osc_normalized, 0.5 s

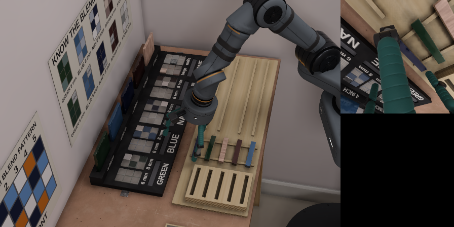R 565 -19 34, 24 -7 -97, -93 25 -26, 128. Base. Camera 562 1156 1309, 3 -71 -70, -100 2 -6

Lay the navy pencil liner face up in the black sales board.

[0.000, -0.001, -0.001, 0.000, 0.001, 0.006, -0.78, 0.000, 0.000, 0.000]
